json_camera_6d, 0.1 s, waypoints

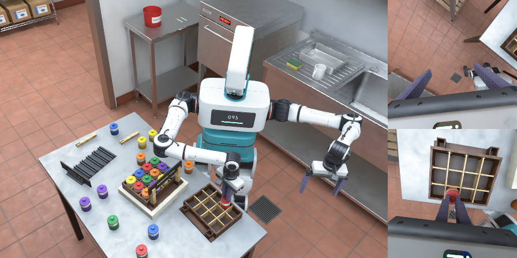R 151 319 1560, -4 72 69, -65 -54 53, 17. L 530 265 1426, -4 72 69, -99 -9 4, 128. Base. Camera 1406, 4 -72 -69
{"right": {"position": [0.151, 0.319, 1.560], "rotation": [-0.757, 0.430, -0.491, -0.652, -0.542, 0.531], "gripper": 0.017}, "left": {"position": [0.530, 0.265, 1.426], "rotation": [-0.093, 0.685, -0.722, -0.995, -0.093, 0.040], "gripper": 0.128}, "base": [0.000, 0.000, 0.000]}

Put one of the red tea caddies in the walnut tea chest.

{"right": {"position": [0.151, 0.322, 1.563], "rotation": [-0.752, 0.435, -0.496, -0.659, -0.536, 0.528], "gripper": 0.000}, "left": {"position": [0.530, 0.265, 1.426], "rotation": [-0.085, 0.687, -0.722, -0.996, -0.086, 0.036], "gripper": 0.128}, "base": [0.000, 0.000, 0.001]}
